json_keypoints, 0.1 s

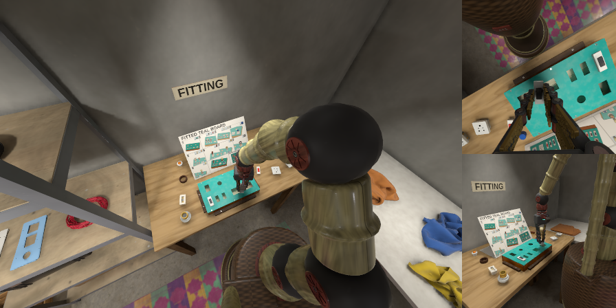R 401 98 121, 0 -1 -100, 11 99 -1, 21. Base. Camera 46 186 906, 59 -5 -80, -8 -100 0
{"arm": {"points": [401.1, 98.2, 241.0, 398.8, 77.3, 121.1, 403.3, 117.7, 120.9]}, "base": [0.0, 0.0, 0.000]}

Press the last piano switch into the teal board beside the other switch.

{"arm": {"points": [393.1, 138.0, 238.9, 393.8, 123.3, 118.9, 392.4, 153.1, 118.9]}}
